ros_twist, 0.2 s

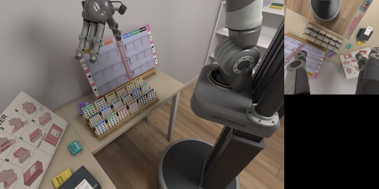R 527 142 1261, 0 0 -100, 0 100 0, 152, tips 0 -93 176, 30 121 160, 0 90 178, -30 121 160. Base. Camera 133 626 1558, 33 -65 -68, -90 -42 -3

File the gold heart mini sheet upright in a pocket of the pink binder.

twist: {linear: {x: 0.000, y: 0.002, z: -0.002}, angular: {x: 0.00, y: 0.00, z: 0.00}}
gripper: {position: 0.152}
thumb: {thumb_x: 0.000, thumb_y: 0.000, thumb_z: 0.000}
index: {index_x: 0.000, index_y: 0.000, index_z: 0.000}
middle: {middle_x: 0.000, middle_y: 0.000, middle_z: 0.000}
ring: {ring_x: 0.000, ring_y: 0.000, ring_z: 0.000}
cmd_vel: {linear: {x: 0.014, y: -0.001}, angular: {z: -0.39}}
